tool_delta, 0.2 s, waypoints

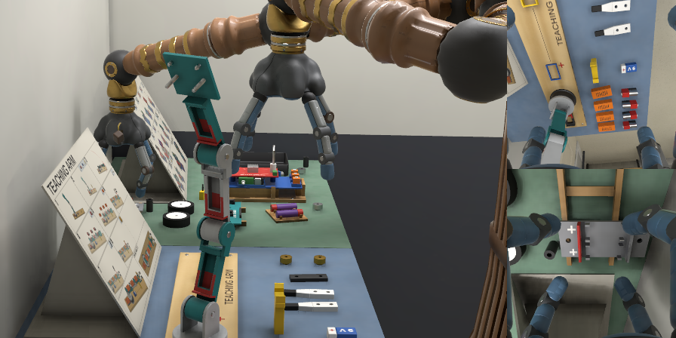R -297 580 1934, 0 100 0, -76 0 66, 96, tips 0 -58 179, 58 0 179, 0 58 178, -58 0 179. L 62 365 1417, 0 100 0, 79 0 61, 195, tips 0 110 179, 110 0 179, 0 -110 179, -110 0 179. Base. Camera 652, 1 27 96, 100 -2 0

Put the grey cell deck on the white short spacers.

R506508521500500500499t500500500i500500500m500500500r500500500 L500500500 B500500500
